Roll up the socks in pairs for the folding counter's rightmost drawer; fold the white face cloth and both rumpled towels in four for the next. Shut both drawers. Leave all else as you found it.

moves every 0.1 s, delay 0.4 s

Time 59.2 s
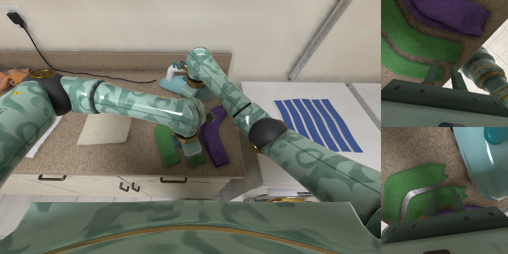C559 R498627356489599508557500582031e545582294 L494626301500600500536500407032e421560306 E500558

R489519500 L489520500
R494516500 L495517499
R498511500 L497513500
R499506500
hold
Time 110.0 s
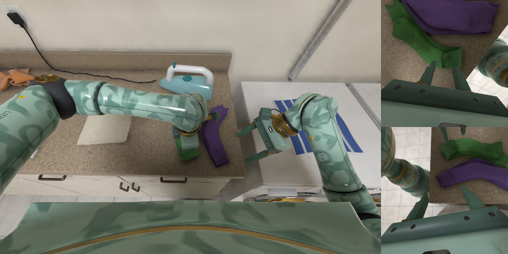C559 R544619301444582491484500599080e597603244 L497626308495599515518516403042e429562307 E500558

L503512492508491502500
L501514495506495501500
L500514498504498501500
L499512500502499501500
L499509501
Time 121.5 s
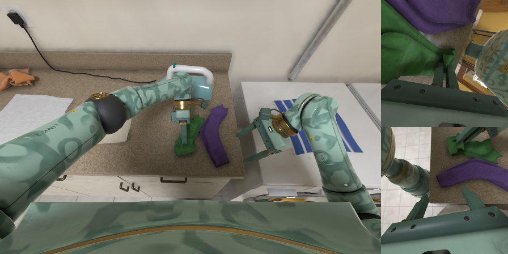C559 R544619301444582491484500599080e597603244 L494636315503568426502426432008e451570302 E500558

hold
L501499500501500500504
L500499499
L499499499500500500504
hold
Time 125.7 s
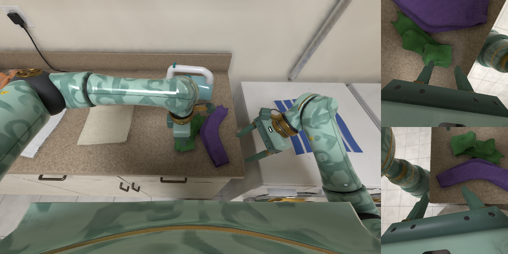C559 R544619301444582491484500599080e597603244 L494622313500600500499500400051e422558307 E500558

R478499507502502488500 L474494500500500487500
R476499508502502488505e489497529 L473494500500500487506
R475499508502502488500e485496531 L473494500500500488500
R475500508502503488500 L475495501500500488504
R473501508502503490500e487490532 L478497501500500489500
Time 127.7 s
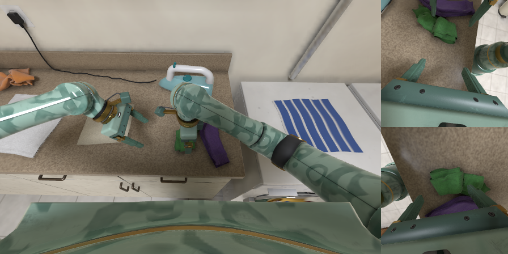C559 R497627316499600507498493600107e560593285 L458619316556583499498501400090e374560269 E500558

hold
hold
R500501501500501500500
R500502503500502500500
R500504504500502500500
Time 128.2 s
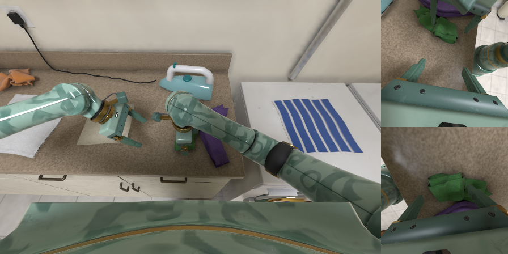C559 R495631316500599510498490599107e559595283 L457619316557582499498500400090e373561268 E500558

R500506504500502500500
R500509503500502500500
R500510501
R500510500
R500510500
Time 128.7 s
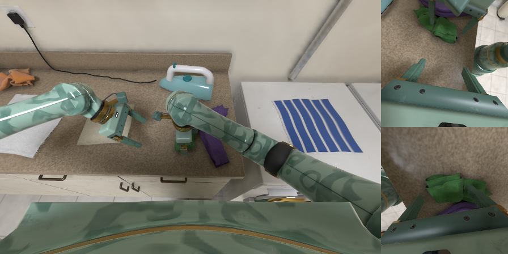C559 R495633318500599510500490599107e558596283 L457619316557582499498500400090e373560268 E500558

R500508500
R500505499
hold
hold
hold
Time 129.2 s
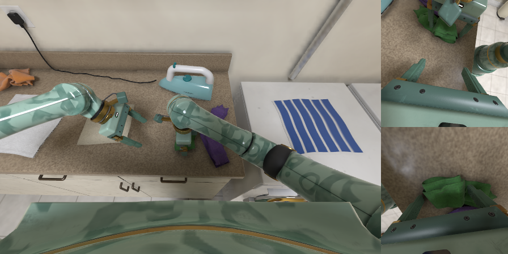C559 R495638319500599510502490599107e558597281 L457619316557582499498500400090e373561269 E500558

R500500499
R500500498501500500493
R500499496
R500499495501500500494
R500500494
R500500494501500500494
R500500494
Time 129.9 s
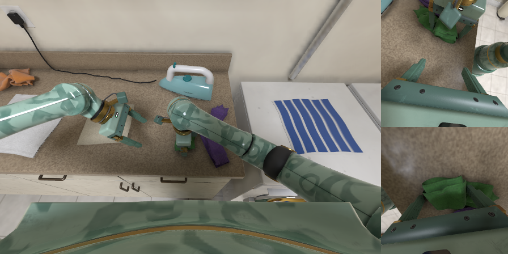C559 R495639318500599511502489599100e559597281 L457619316557582499498500400090e373561268 E500558

R500500494501500500492
R501500494501500500500
R501499494501500500495
R500499494501500500500
R500500494501500500495
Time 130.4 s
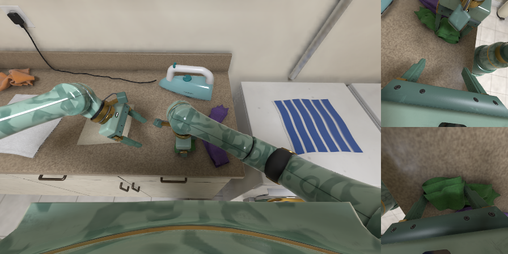C559 R495639315500599512502488599080e559598279 L457619316557582499498500400090e373561269 E500558

R500500494501500500500
R500500494501500500497
R500500495
R500500497501500500500
R500499498
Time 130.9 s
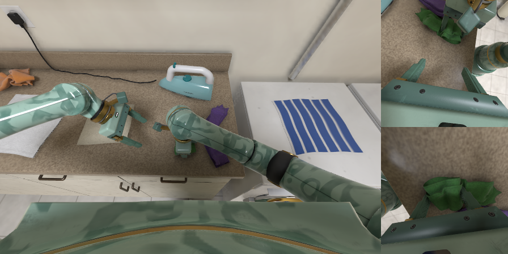C559 R495638312500599515502485599070e560599278 L457619316557582499498500400090e373561269 E500558

R500499499
hold
R500500500500500500503
hold
R500499500
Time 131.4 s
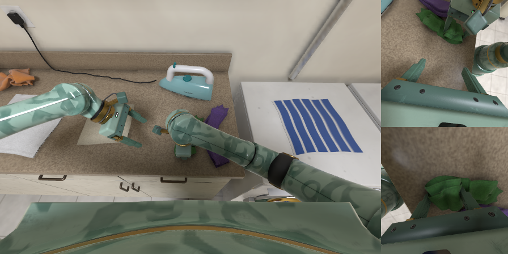C559 R495638310500599516502484599067e561600277 L457619316557582499498500400090e373561269 E500558

R500498500498500500500
R500497501496500500500
R499495501494500500500
R499494501493500500493
R499494502493500499500e492497505
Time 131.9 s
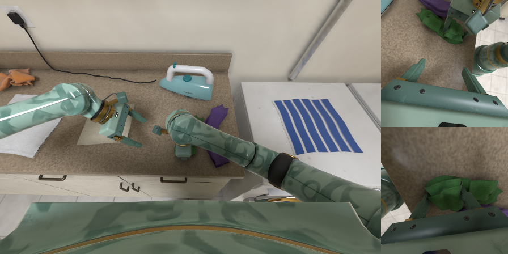C559 R495638310500599516502484599070e561600277 L457619316557582499498500400090e373561269 E500558

R499494503493500500490
R498495504494500500490
R499496505496500500490
R499497505497500500500
R499499505497500500500
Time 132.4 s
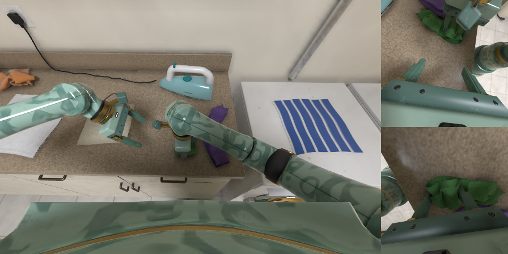C559 R494636311500600504502496600055e557598280 L457619316557582499498500400090e373560269 E500558

R499501503
R500503502499500500497
R500505501500500500508
R500507500
R500506500500500500500
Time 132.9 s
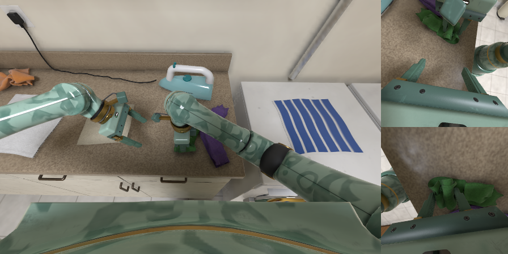C559 R494635314500600497502503600045e556596283 L457619316557582499498500400090e373560268 E500558

R500504500
R500502500
hold
hold
R501500499500500500492
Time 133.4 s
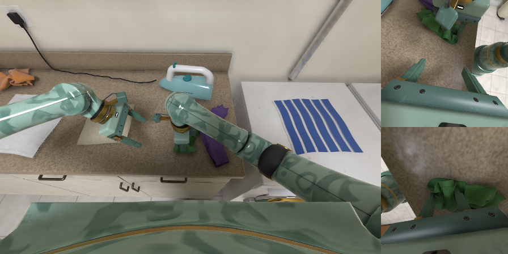C559 R494637315500600497502503600043e555596282 L457619316557582499498500400090e373560269 E500558

hold
hold
R500500500500500500503
R500500500500500500496
hold
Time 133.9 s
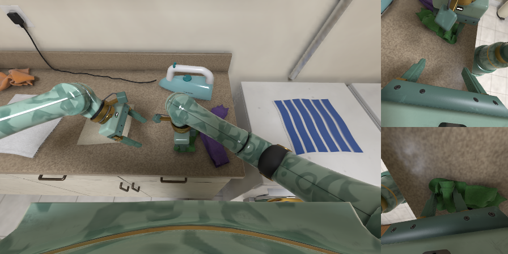C559 R494638314500600496502504600036e555597282 L457619316557582499498500400090e373560269 E500558

hold
hold
R500500500500500500493
hold
R500500500500500500495
hold
